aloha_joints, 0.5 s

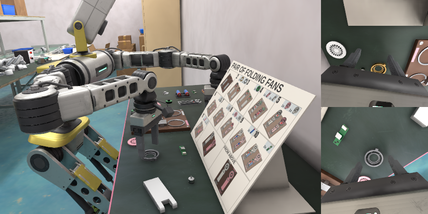R joints 95 68 -94 128 -87 90 -103, 341 -250 786, 0 0 -100, -28 -96 0, 76. L joints 91 1 -89 47 90 -91 -44, 565 18 786, 0 0 -100, -100 -1 0, 76. Torso joints 230. Base. Camera 512 -915 1155, -18 93 -33, 98 17 -5
[1.587, 0.021, -1.559, 0.814, 1.569, -1.590, -0.770, 0.69, 1.664, 1.185, -1.633, 2.234, -1.525, 1.565, -1.804, 0.69, 0.230, 0.000, 0.000, 0.000]

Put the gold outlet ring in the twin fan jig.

[1.602, 0.212, -1.578, 1.079, 1.598, -1.581, -0.684, 0.69, 1.665, 1.185, -1.633, 2.234, -1.524, 1.566, -1.805, 0.69, 0.230, 0.000, 0.000, 0.000]
